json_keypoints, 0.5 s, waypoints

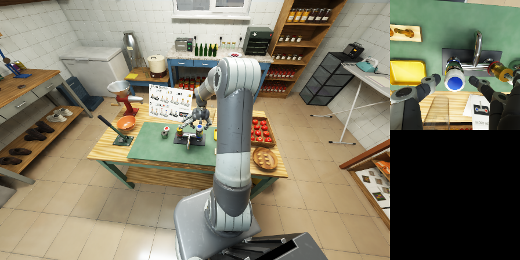R 600 -107 203, 2 3 -100, 42 91 4, 65, tips 0 -45 176, 30 124 157, 0 43 178, -30 124 157. Base. Head -19 49. Camera 14 131 896, 62 -21 -75, -33 -94 0
{"arm": {"points": [597.7, -110.8, 322.6, 581.8, -145.3, 201.1, 617.5, -68.6, 204.2], "thumb": [0.0, -45.2, 175.5], "index": [30.3, 124.1, 157.0], "middle": [0.0, 42.8, 177.9], "ring": [-30.3, 124.1, 157.0]}, "base": [0.0, 0.0, 0.000], "head": [-0.334, 0.855]}

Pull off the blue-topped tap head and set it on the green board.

{"arm": {"points": [597.6, -110.7, 322.5, 584.4, -139.5, 201.3, 614.8, -74.2, 203.9], "thumb": [0.0, -38.1, 175.6], "index": [30.3, 123.9, 157.1], "middle": [0.0, 35.4, 177.9], "ring": [-30.3, 123.9, 157.1]}, "base": [0.1, 0.0, 0.000], "head": [-0.332, 0.857]}
